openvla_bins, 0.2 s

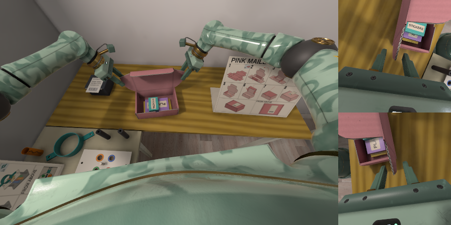R 71 -201 594, -45 48 75, -13 -87 47, 40. L -239 -163 574, 46 37 81, 15 87 -48, 40. Base. Head -8 62. Camera 1377, 0 -47 -88

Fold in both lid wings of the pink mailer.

128 128 127 128 129 128 10 128 128 127 128 127 127 6 128 128 128 128 128
